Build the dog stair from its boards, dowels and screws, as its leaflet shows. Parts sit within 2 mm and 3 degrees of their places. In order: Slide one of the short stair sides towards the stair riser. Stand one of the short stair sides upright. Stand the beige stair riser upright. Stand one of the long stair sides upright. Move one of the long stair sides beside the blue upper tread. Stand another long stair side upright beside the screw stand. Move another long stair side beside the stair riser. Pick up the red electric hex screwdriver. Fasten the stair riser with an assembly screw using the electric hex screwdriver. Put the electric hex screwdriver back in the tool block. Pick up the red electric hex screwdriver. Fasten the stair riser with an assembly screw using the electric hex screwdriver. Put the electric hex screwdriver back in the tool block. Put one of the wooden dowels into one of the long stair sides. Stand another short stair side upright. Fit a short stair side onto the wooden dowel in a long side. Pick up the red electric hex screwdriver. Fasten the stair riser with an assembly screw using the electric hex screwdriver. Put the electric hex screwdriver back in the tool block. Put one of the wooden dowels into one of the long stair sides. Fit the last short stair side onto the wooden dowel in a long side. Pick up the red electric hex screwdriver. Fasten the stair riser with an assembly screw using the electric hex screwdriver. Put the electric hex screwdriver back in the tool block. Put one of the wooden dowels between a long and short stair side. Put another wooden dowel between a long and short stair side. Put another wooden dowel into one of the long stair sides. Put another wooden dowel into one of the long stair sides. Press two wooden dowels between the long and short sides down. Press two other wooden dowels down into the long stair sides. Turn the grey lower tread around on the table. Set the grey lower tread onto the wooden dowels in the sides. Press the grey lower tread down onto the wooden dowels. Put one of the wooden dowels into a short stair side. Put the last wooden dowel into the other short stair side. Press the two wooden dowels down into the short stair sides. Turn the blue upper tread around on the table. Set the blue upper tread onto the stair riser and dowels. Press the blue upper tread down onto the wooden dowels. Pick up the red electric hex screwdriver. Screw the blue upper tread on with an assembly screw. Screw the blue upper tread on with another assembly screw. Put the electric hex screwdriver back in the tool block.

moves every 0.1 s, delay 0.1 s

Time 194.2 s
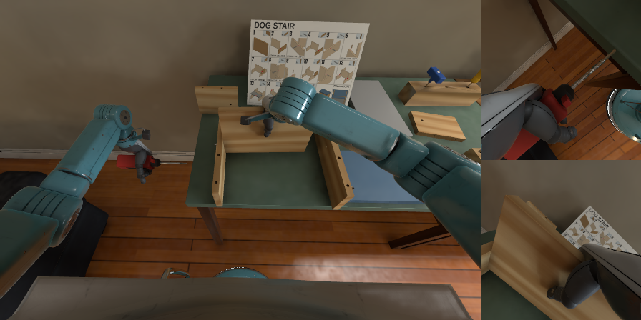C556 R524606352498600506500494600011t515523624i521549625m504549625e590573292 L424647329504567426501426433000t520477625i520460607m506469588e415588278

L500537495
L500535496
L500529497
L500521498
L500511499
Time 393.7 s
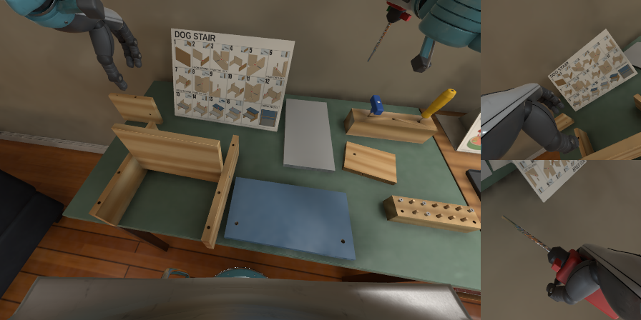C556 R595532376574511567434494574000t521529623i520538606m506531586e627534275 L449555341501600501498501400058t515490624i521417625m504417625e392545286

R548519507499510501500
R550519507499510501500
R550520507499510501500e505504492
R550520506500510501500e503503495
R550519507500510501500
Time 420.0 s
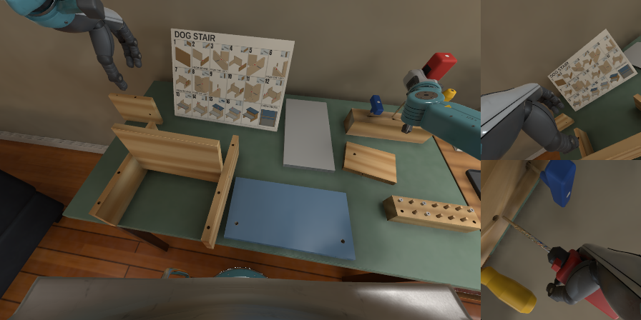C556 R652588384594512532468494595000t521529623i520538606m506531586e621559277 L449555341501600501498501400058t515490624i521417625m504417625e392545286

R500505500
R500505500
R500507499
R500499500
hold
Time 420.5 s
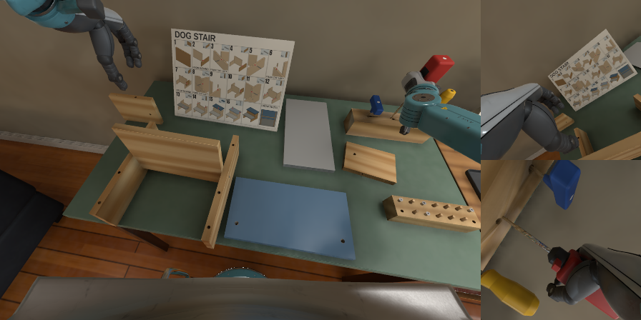C556 R652590384594512532468494595000t520529623i520538606m506531586e621560278 L449555341501600501498501400058t515490624i521417625m504417625e392545286

hold
hold
hold
hold
R500497500
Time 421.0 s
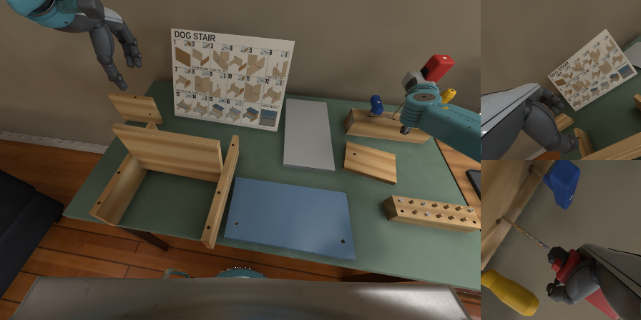C556 R652590384594512532468495595000t521529623i520538606m506531586e621559277 L449555341501600501498501400058t515490624i521417625m504417625e392545286

R500494499
R501494497
R501497495
R500499496
hold
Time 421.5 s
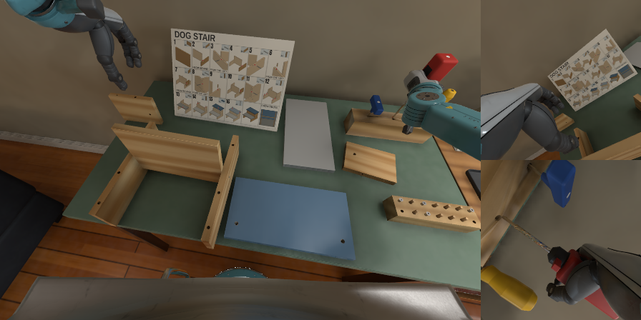C556 R652588382594512532468494595000t521529623i520538606m506531586e622559276 L449555341501600501498501400058t515490624i521417625m504417625e392545286

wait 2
R500502500
R500504500
R500505500
R500505500
R500506500
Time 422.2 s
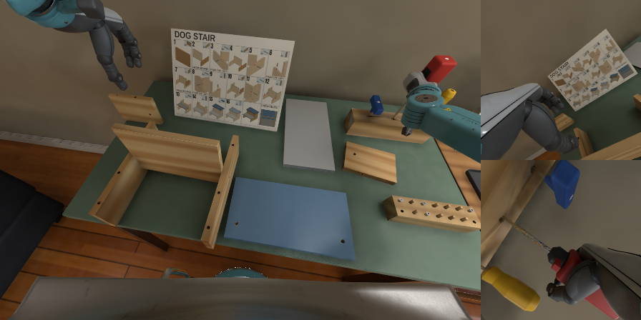C556 R652590382594512532468494595000t521529623i520538606m506531586e622559276 L449555341501600501498501400058t515490624i521417625m504417625e392545286

R500499500
R500499500
hold
hold
hold
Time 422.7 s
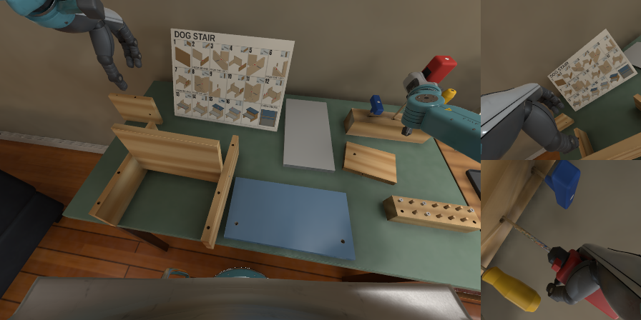C556 R652590382594513532468495595000t521529623i520538606m506531586e622559276 L449555341501600501498501400058t515490624i521417625m504417625e392545286

hold
R500496500
R500494500
R504494504
R507497507
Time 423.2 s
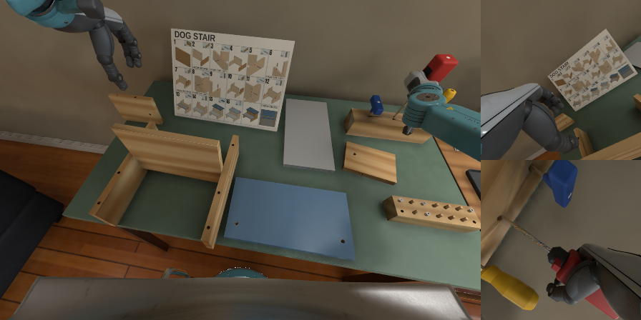C556 R652588382594512532468494595000t521529623i520538606m506531586e622559276 L449555341501600501498501400058t515490624i521417625m504417625e392545286

R506499506
hold
hold
hold
R500500500
R500503500
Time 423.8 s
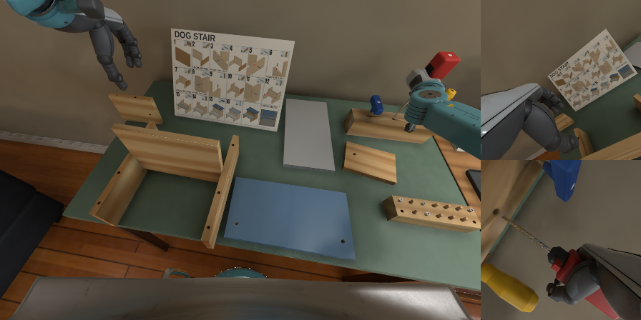C556 R654588384594512532468494595000t521529623i520538606m506531586e621559277 L449555341501600501498501400058t515490624i521417625m504417625e392545286

R499505500
R499506500
R500506500
R500507500
R500499500
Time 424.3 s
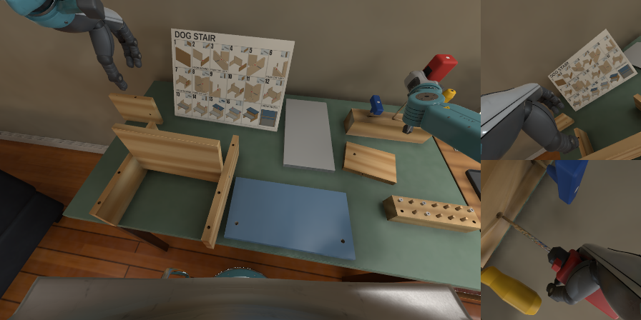C556 R654590385594512532469494595000t520529623i520538606m506531586e620560278 L449555341501600501498501400058t515490624i521417625m504417625e392545286

hold
hold
hold
hold
hold
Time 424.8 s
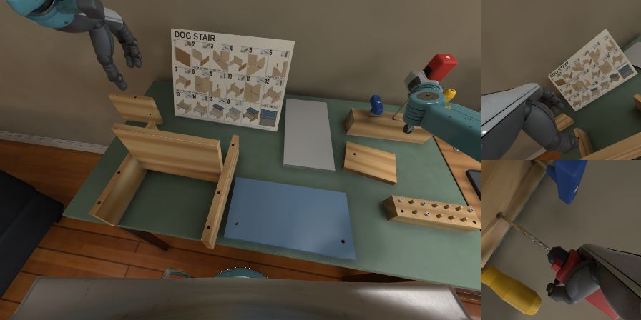C556 R654590384594512532468494595000t521529623i520538606m506531586e620560278 L449555341501600501498501400058t515490624i521417625m504417625e392545286

R500496500
R499494500
R497494500
R494497500
R495499500
hold
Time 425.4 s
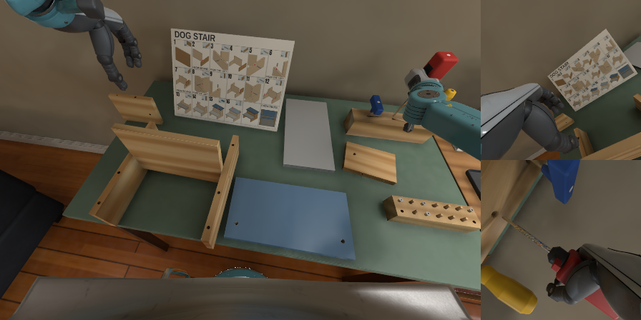C556 R653588385594512532468494595000t521529623i520538606m506531586e620559277 L449555341501600501498501400058t515490624i521417625m504417625e392545286

hold
R500499500
hold
R500500500
R500503500
R500505500
R500506500
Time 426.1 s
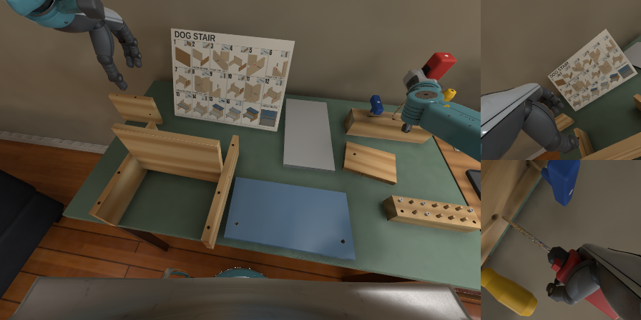C556 R653589385594512532468495595000t521529623i520538606m506531586e620560278 L449555341501600501498501400058t515490624i521417625m504417625e392545286

R499505500
R499507500
R500499500
hold
hold
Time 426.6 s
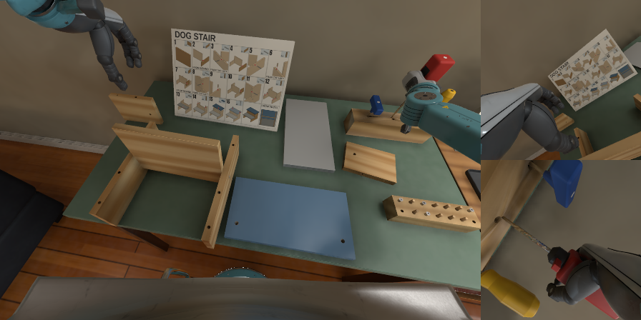C556 R653590385594513532468495595000t521529623i520538606m506531586e620560278 L449555341501600501498501400058t515490624i521417625m504417625e392545286

hold
hold
hold
R499496500
R500494499
R502494495
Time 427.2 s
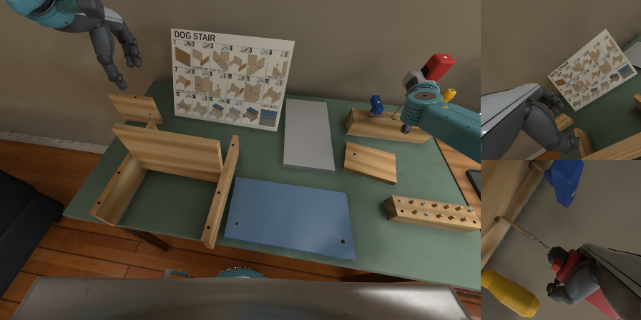C556 R652589385594512532468495595000t521529623i520538606m506531586e620560278 L449555341501600501498501400058t515490624i521417625m504417625e392545286

R505497491
R504499492
hold
hold
hold
